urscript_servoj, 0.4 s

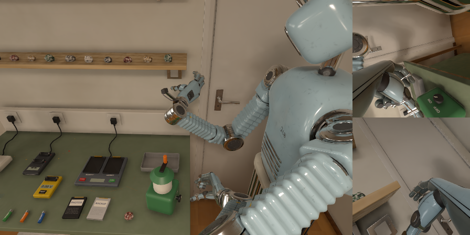R joints 23 5 -2 106 -105 -107 119, 388 -399 1219, 49 -86 -16, -79 -51 33, 108, tips 16 23 126, 25 155 127, 7 155 127, -11 156 122, -28 156 103. L joints 69 48 -126 128 -45 -46 34, 329 -7 919, 87 -9 -49, 24 94 25, 81, tips 16 -40 127, 25 -137 128, 7 -138 127, -9 -63 71, -20 -61 62. Torso joints 514. Camera 376 518 1609, 5 -84 -55, -100 -5 -1
servoj([0.3998, 0.0856, -0.0391, 1.8505, -1.8335, -1.8615, 2.0718]) # right
rq_move(0) # right
set_thumb([0.016, 0.023, 0.126]) # right
set_index([0.025, 0.155, 0.127]) # right
set_middle([0.007, 0.155, 0.127]) # right
set_ring([-0.011, 0.156, 0.122]) # right
set_little([-0.028, 0.156, 0.103]) # right
servoj([1.2031, 0.8389, -2.1915, 2.2398, -0.7794, -0.8007, 0.6009]) # left
rq_move(63) # left
set_thumb([0.016, -0.040, 0.127]) # left
set_index([0.025, -0.137, 0.128]) # left
set_middle([0.007, -0.138, 0.127]) # left
set_ring([-0.009, -0.063, 0.071]) # left
set_little([-0.020, -0.061, 0.062]) # left
set_torso([0.514])

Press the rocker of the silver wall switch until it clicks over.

servoj([0.5242, 0.1562, 0.0520, 1.3389, -1.8045, -1.8878, 2.2030]) # right
servoj([1.1938, 0.8466, -2.1860, 2.2381, -0.8029, -0.7961, 0.6106]) # left
rq_move(62) # left
set_index([0.025, -0.138, 0.128]) # left
